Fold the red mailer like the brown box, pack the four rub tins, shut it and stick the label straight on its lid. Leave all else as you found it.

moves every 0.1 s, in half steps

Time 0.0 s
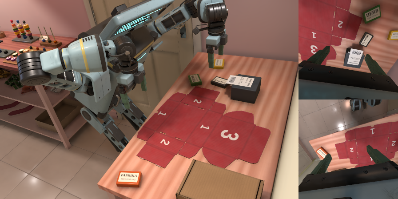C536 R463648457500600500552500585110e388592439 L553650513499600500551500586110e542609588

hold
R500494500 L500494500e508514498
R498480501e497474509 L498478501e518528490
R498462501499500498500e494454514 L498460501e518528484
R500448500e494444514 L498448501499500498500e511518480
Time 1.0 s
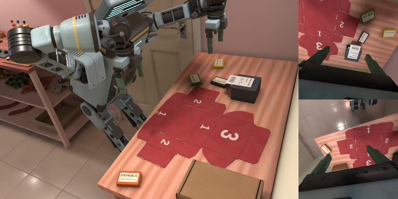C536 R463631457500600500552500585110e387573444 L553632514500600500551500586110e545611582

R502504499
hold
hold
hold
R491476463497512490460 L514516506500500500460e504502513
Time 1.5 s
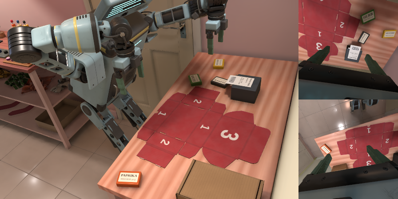C536 R463631456500600500553500585110e388573444 L553634513499600500551500586110e545611582

R478452421494526479460 L531538514500500500460e509500529
R458438387495536470460 L547558519499500498460e512500540
R443436371496540466460 L555568523499502498460e511498543
R431448368500542465460 L562576527500502500460e513512536
R427468374503538468460 L564578527500500500460
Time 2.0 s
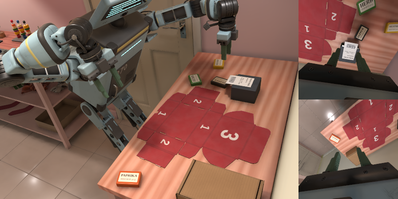C536 R450617425528596493576482563044e366590439 L567651520499600500552500585041e548612591

R432492385508534471460 L564578525499500498460
R442514396511530474463 L559574524499500498466
R461528418513520480500 L543554518
R482536441512512486500 L528534510
R492538452512510490500e559618461 L521522508
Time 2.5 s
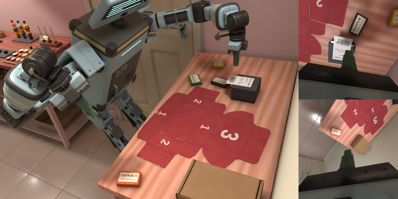C536 R440621403546589496580460544000e363625428 L578666525500600500552500586000e550621595

R505550455514508492500e547588476 L514518506
R523572451519504492500e521550492 L507508504
R540580459519500494500e508522498
R551572476516496497500e513514496
R562562490515494500500e534516488
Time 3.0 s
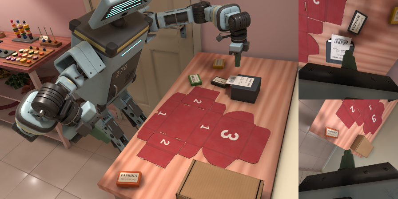C536 R449639393550586510578449536000e371639424 L580668525500600500552500586000e550622595

R570560498513492502500e557532483
R593566512510486505500e592550479
R621572527509478510500
R644574549506472515500
R661568571501468518500
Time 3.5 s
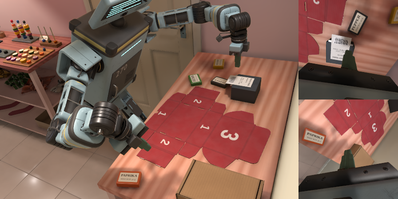C536 R480658401539588527575453546000e398650420 L580668525500600500552500586000e550622595

R666558596492464523500
R663548614485460525500
R652536626474458526500
R641524631466460527500
R617510620461464522500e629452562
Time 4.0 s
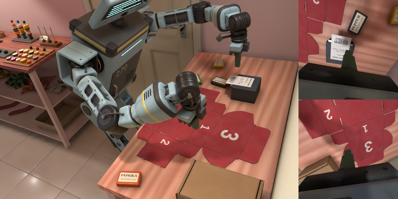C536 R520668433507599515560484578000e444649431 L580668525500600500552500586000e550622595

R585500596463470517500e590438550
R548496557476482509500e551452531
R519498521e518480511
hold
hold
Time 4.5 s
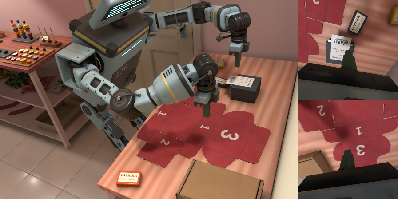C536 R529668442500600500552500586000e457640438 L580668525500600500552500586000e550623595

hold
R500500500500500500500 B499497499
B496491497
B493483495
B490476493
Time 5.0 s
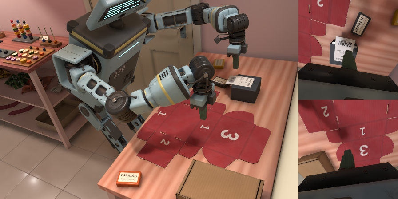C536 R524668439500600500552500585000e453640435 L575668521500600500553500585000e547623592

R495500497 B488471491
B487469490
B487469490
L500500500 B488472491
B491477493
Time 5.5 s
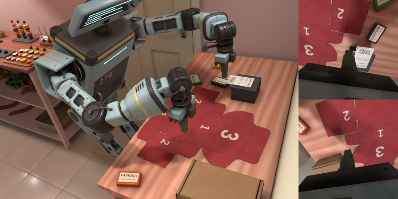C536 R505668425500600500555500583000e434640424 L559668505500600500556500583000e534623577

B494483495
B497491497
hold
hold
hold
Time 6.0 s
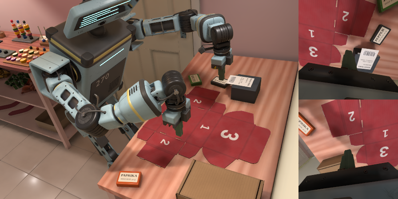C536 R502668422500600500556500583000e429640421 L556668502500600500556500583000e530623573

hold
hold
hold
hold
R500502500500496500514 L500502500500504500514
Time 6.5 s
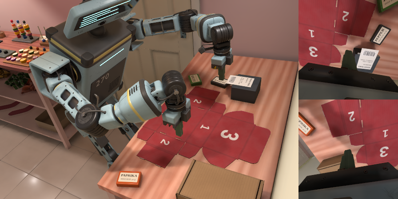C536 R501668422500600500556500583000e429640421 L556668502500600500556500583000e531623573

R499512498500478500500e492492494 L501512502500522500500
R499524496500456500500e486482488 L501526504500544500500
R496538495500432500500e480476483 L504540505502568501500
R496548495501414502500e484488488 L504550507502586501500
R496552493502406501500e488508493 L506552505500594500500
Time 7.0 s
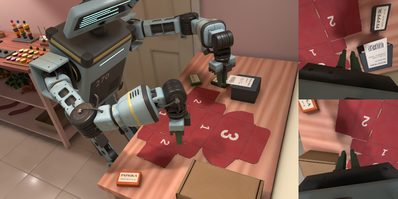C536 R501677421499600500503500600014e426636418 L557677503499600501592500539014e531627574

R496554493502404501500e493518496 L504556507502596499500
R496554493500404500500e493520496 L504554507502596499500
R496552493500404500500e493520498 L504554507502596501500
R496552495500402500500e494520500 L504552507501596502500
R496554495501410502500e496520501 L504554505502590501500
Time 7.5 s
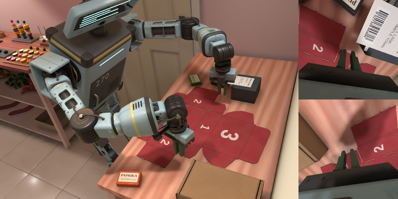C536 R500691419498600499424499565014e424642418 L558692505499600502589502454014e531633575

R498556494500442500500e496522501 L503556503500558500500
R499556496500476500500 L501558502500524500500
R499542498 L501542502
R501526502 L500526500
R501516502 L500514500
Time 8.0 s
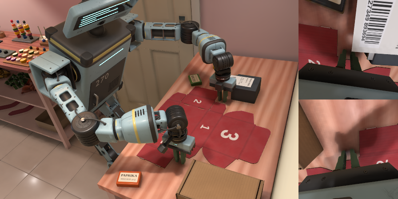C536 R499701418499600499413499550014e423646418 L558701505500600502579501438014e531639575

hold
hold
R508508514 L493508490
R516504526 L488502481
R519502530 L484500475
R513500521 L489500483
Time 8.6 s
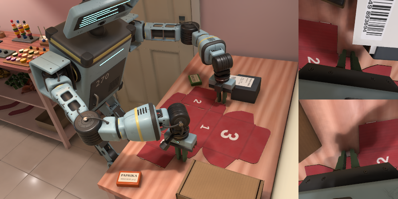C536 R501700421498600499413499550014e425646419 L557701503500600503579502439014e531639573

R508500512
hold
hold
R507498508494498481500 L496498493486502488500
R507494508487498462500 L496494493471502473500
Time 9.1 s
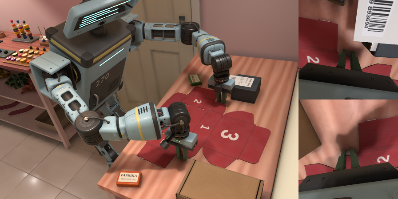C536 R502700422502600496414504550014e424647418 L557701502504600500579497439014e531639575

R507492508483500449500 L493492492459500466500
R509488510488504445500 L493488490451498469500e507504588
R510474514510514455500e436510473 L489474484452486493500
R516460518535520471500e467502487 L487460479461480524500
R529454533546506495500e514492504 L478456463481494541500
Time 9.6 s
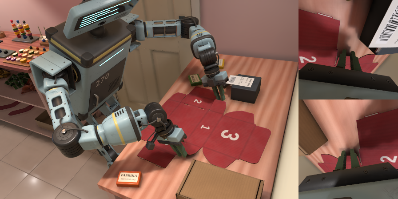C536 R503695423538592494427534559014e407650410 L556696501520592467582466454014e532640594

R538460551544488516500 L467460445499512546500
R547474567529482529500 L457474433515518537500
R545486568514488531500 L455484438526512524500
R538494564506492525500 L454494443523508514500
R531508555503496518500 L460508449515504508500
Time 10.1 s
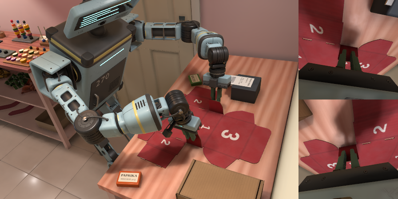C536 R513689438517597518417504556014e428645421 L546689486490597478583496445014e530637572

R528524544499500511500 L471524459509502503500
R525530534495500506500 L478532467508500498500
R517528522495500504500 L485530477507498496500
R508522514495500504500 L489522484
R505514509 L496514493501500498500
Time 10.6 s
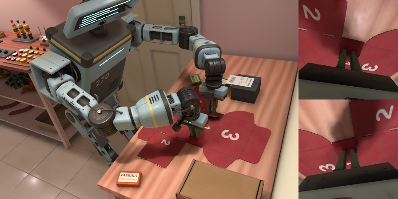C536 R518695446510598515417500556014e436646429 L540696478490598485583500444014e527639560

R499500502 L499500502
R476454488e477478471 L502454529e514470531
R445414477e454460449 L501414558e525450563
R409420481496502501500 L485420590503498497500
R385456493493504504500 L466458610507496496500
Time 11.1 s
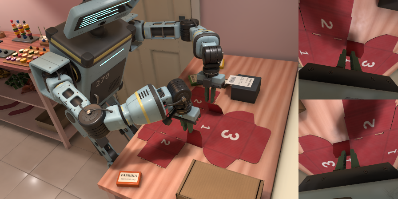C536 R508683443510599513417501556014e428641420 L539683489492599486583499444014e531632572

R370488499492504507500 L456488624509496495500
R365502503490504509500 L448502626511496495500e508492612
R362514506490504509500 L444514627513496494500e500494606
R363522510490504507500 L443524623512496492500e494500593
R374546517488506510500e416512477 L439548610512494492500e493514581
